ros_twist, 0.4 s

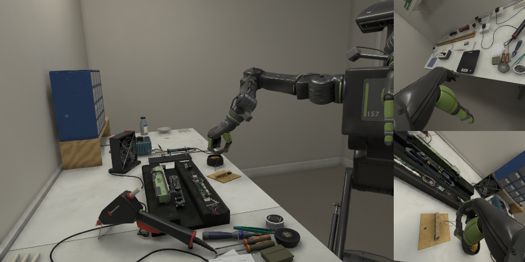R 300 -541 840, -5 -7 -100, 59 -81 2, 0, tips 18 40 107, 23 49 108, 7 44 66, -10 40 59, -21 40 54. L 513 -12 1015, 0 0 -100, -100 0 0, 96, tips 15 12 123, 21 -106 124, 4 -106 125, -13 -107 122, -28 -104 102. Camera 1221 -48 1167, -82 -52 -22, -53 85 -5

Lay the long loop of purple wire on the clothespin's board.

right_twist: {linear: {x: 0.036, y: -0.008, z: 0.000}, angular: {x: -0.04, y: 0.02, z: -0.27}}
right_gripper: {position: 0.000}
right_thumb: {thumb_x: 0.000, thumb_y: 0.000, thumb_z: 0.000}
right_index: {index_x: 0.000, index_y: 0.000, index_z: 0.000}
right_middle: {middle_x: 0.000, middle_y: 0.003, middle_z: -0.005}
right_ring: {ring_x: -0.002, ring_y: 0.002, ring_z: -0.003}
right_little: {little_x: -0.001, little_y: 0.003, little_z: -0.007}
left_twist: {linear: {x: 0.002, y: 0.000, z: -0.001}, angular: {x: 0.00, y: 0.00, z: 0.00}}
left_gripper: {position: 0.096}
left_thumb: {thumb_x: 0.000, thumb_y: 0.000, thumb_z: 0.000}
left_index: {index_x: 0.000, index_y: 0.000, index_z: 0.000}
left_middle: {middle_x: 0.000, middle_y: 0.000, middle_z: 0.000}
left_ring: {ring_x: 0.000, ring_y: 0.000, ring_z: 0.000}
left_little: {little_x: 0.000, little_y: 0.000, little_z: 0.000}
